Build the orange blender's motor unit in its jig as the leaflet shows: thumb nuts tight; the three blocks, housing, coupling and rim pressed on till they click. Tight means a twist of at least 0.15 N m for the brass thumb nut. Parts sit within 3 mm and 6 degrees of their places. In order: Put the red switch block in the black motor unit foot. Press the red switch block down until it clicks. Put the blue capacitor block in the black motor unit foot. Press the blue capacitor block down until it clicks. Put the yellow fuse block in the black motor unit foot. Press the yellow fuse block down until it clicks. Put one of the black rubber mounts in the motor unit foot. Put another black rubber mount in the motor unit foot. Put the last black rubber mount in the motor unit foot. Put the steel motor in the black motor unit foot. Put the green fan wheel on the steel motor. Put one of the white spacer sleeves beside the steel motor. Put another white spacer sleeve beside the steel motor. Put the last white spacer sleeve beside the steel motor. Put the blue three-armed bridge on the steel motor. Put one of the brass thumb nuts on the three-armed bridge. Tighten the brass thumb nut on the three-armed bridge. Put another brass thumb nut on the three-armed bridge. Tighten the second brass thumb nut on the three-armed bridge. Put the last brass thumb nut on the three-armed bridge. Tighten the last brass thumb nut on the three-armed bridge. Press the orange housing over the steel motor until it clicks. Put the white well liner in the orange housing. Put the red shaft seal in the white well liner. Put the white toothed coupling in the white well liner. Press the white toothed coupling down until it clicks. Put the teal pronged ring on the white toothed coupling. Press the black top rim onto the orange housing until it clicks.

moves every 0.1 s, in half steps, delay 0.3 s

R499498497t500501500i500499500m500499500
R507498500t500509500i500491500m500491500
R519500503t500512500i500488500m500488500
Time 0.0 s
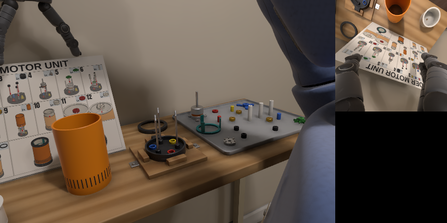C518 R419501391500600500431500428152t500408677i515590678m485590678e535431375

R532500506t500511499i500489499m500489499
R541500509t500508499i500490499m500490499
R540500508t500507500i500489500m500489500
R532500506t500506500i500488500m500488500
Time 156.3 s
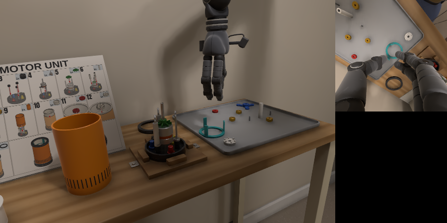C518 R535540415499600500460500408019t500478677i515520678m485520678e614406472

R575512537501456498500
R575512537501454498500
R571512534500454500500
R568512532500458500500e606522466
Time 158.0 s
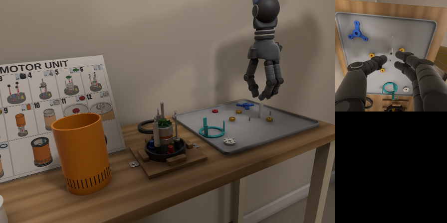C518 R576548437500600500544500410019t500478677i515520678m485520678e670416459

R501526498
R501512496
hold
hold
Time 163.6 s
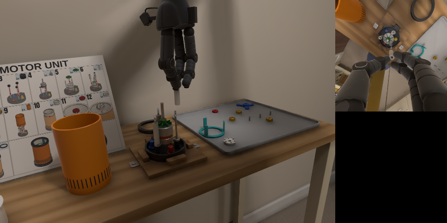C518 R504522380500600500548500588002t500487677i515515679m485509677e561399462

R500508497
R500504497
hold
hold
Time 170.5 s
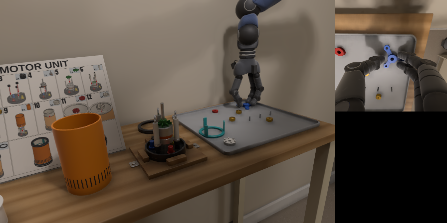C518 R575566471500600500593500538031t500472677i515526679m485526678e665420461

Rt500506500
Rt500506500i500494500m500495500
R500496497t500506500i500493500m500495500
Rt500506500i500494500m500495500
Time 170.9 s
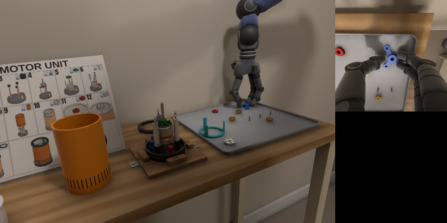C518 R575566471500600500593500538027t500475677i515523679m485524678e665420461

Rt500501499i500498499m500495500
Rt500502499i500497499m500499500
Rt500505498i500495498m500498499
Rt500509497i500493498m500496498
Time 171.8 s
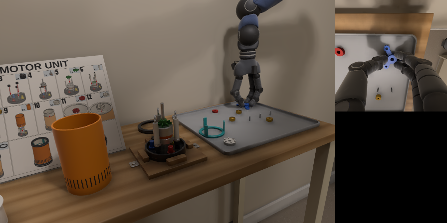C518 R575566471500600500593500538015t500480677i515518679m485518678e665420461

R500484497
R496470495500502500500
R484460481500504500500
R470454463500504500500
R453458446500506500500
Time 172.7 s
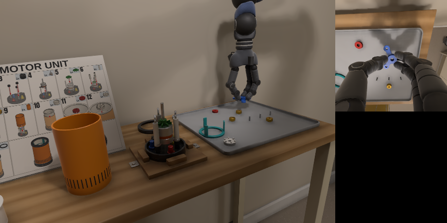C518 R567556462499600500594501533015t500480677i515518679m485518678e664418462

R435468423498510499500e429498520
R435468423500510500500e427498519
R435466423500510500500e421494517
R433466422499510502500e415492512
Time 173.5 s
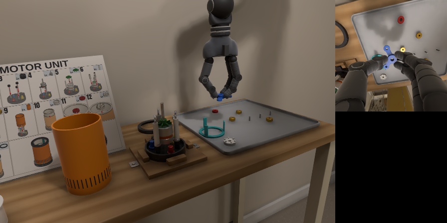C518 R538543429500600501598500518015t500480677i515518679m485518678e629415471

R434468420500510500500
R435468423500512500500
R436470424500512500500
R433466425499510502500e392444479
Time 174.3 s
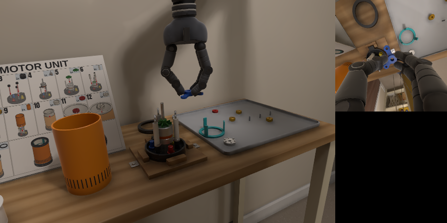C518 R508529396500600501600500501015t500480677i515518679m485518678e580408468

R449486441499508502500e437496474
R470508463
R487524483
R497518493
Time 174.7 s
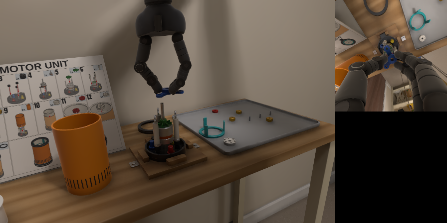C518 R496524381501600501600499494015t500480677i515518679m485518678e556397459

hold
hold
hold
hold
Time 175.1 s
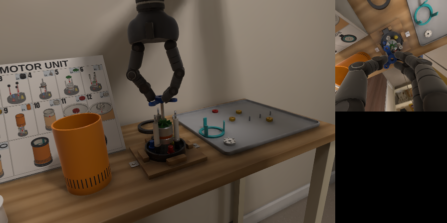C518 R492528377500600500600500492015t500480677i515518679m485518678e549400457

hold
hold
hold
hold
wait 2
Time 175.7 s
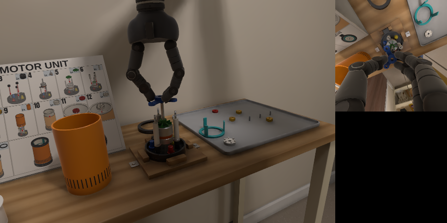C518 R492527376500600500600500492015t500480677i515518679m485518678e549400457

hold
R503500512500502500500
R503502527
R504506522500502500500
R502510511
R500512503
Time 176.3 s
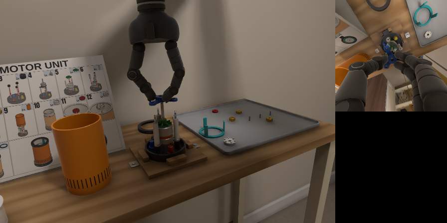C518 R492528379500600500600500491015t500480677i515518679m485518678e550400457

R498512499
hold
R501500496
hold
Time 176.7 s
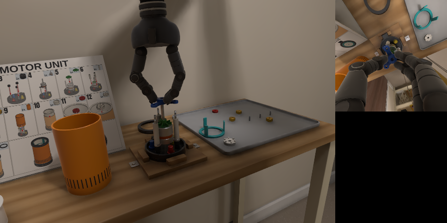C518 R492531382500600500600500491015t500480677i515518679m485518678e553402459

hold
R501508496
R500518497
R500518497
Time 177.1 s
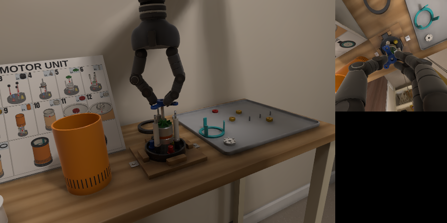C518 R492531382500600500600500491015t500480677i515518679m485518678e553403459

R500512497
R500510497
R500508497
R501504496
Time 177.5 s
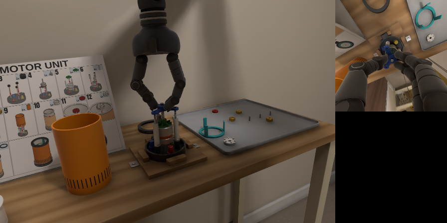C518 R492535382500600500600500491015t500480677i515518679m485518678e553406459

Rt500507498m500495498
hold
R501498498
R501500498
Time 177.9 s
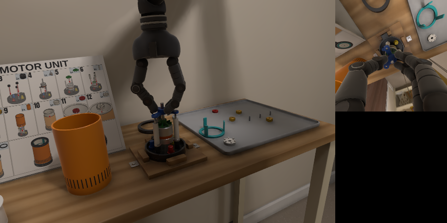C518 R492537382500600500600500491015t500480677i515518679m485518678e552407459

R500508497
R500514497e498508499
R500514497
R500510497
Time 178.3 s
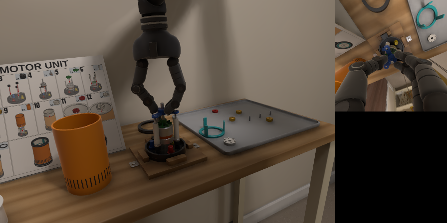C518 R492537382500600500600500491015t500480677i515518679m485518678e553407459

hold
R502500497
hold
R500498497
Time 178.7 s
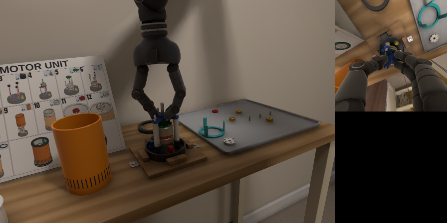C518 R492541382500600500600500491015t500480677i515518679m485518678e552409459

Rt500505498i500495498m500497499
Rt500502500i500498500m500499500
Rt500499500i500501500m500501500
Rt500498500i500502500m500502500
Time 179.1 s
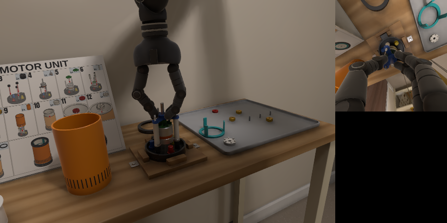C518 R492540382500600500600500491015t500480677i515517679m485518678e552409459

Rt500497500i500503500m500503500
Rt500496500i500504500m500504500
Rt500494499i500508499m500508500
Ri500506499m500505500
hold
Rt500499500i500501500
hold
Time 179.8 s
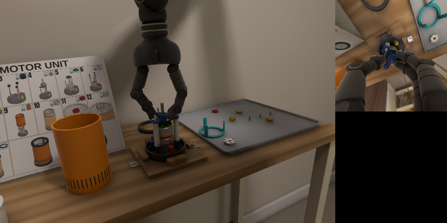C518 R492541382500600500600500491028t500474677i515524678m485525678e552409459

hold
R500480497
R500458497
R502434497
R510426500t500503500i500497500m500498500
R538450515t500503499i500498499e550460519
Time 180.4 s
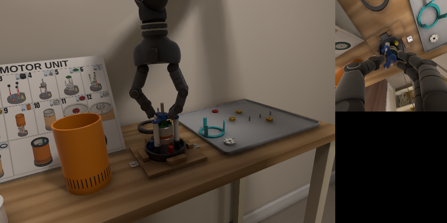C518 R492539382500600500600500491032t500472677i515526678m485526678e552408459

R571486532t500502500i500498500m500498500
R587516540t500502500i500498500m500498500
R588530542t500499500i500501500m500500501
R587534540t500502499i500498499m500498499
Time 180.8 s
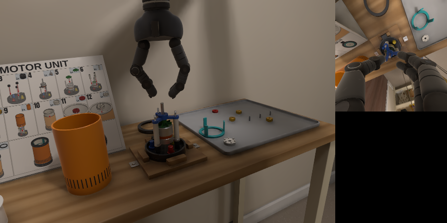C518 R496526383500600500600500491028t500474676i515525678m485525678e558399461

R585534539t500500501i500500501m500500499e601524524
R586532538501498498500t500500501i500500501m500500499e608522521
R586532538m500501501e612526516
R588532539e619526512
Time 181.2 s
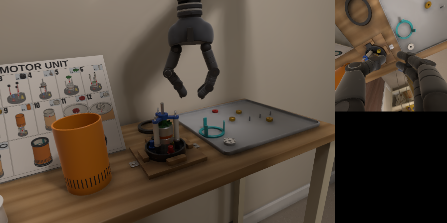C518 R515532393499600500600501491027t500475676i515524678m485524678e580403468

R590534540e623526507
R587534540e625524501
R585534539
R586534538
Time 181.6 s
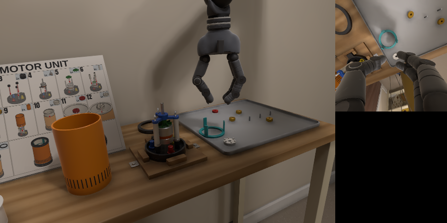C518 R535540403500600500600500492027t500475677i515524679m485524678e603408472

R588532539500498500500e634518478
R587532540e633514473
R585532539
R580530536e626530458
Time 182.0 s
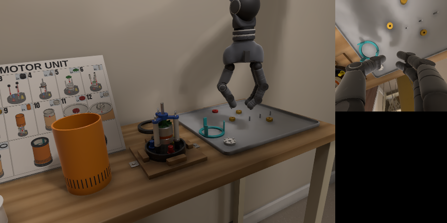C518 R554548413500600500600500492027t500475677i515524679m485524678e631414471

R571526532e615530457
R554520524e590522464
R534512515e562518473
R516504505
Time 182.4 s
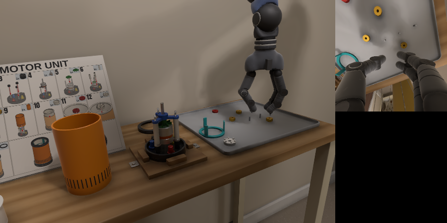C518 R571555421500600500600500493027t500475677i515524679m485524678e658418464

R504498501
hold
hold
hold
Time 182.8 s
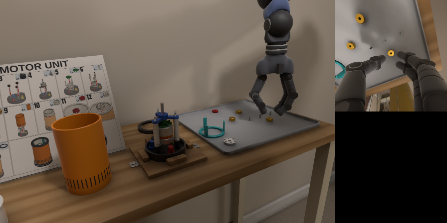C518 R582559426500600500600500493027t500475677i515524679m485524678e671422458

hold
hold
hold
hold
R498496496
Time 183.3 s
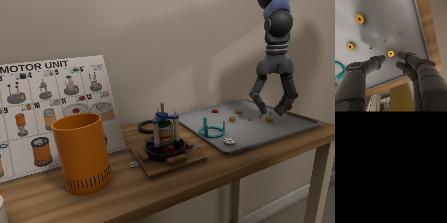C518 R582559427500600500600500493027t500475677i515524679m485524678e672422458

hold
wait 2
R498516496
R498532496
R498532496
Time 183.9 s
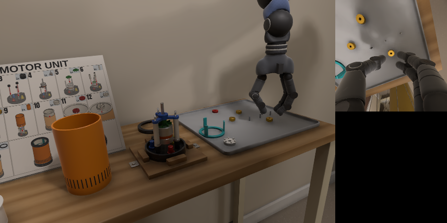C518 R581559426500600500600500493027t500475677i515524679m485524678e671422458

R500524497
hold
R500500497
hold
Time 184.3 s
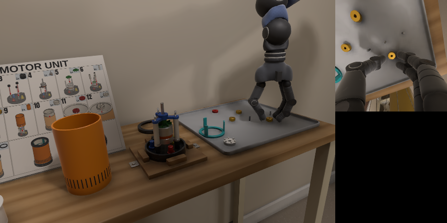C518 R581566426500600500600500493027t500475677i515524679m485524678e669424460

Rt500505500i500495500m500495500
Rt500506500i500494500m500494500
Ri500494500m500494500
Rt500506499i500494499m500494499
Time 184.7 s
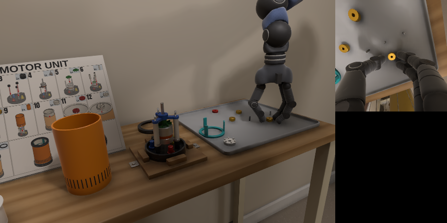C518 R581567426500600500600500493026t500475677i515524679m485524678e668425460

Rt500506500i500494500m500494500
Rt500501500i500499500m500494500
Ri500499499m500495500
Rm500494500
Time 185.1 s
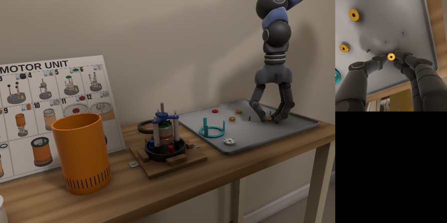C518 R581567426500600500600500493014t500481677i515518679m485516678e668425460

Rm500494500
Rt500505498i500495499m500499499
Rt500507497i500494498m500499498
hold
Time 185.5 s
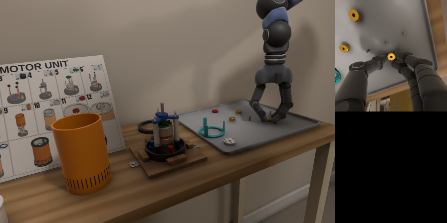C518 R581567426500600500600500493011t500480677i515518678m485510678e668425459

Rt500506498i500494498
hold
Rt500505499
hold
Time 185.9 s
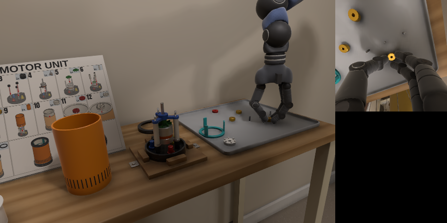C518 R581567426500600500600500493008t500482676i515518678m485508677e668425460

hold
R500486497
R496472495
R482460487
R463454476
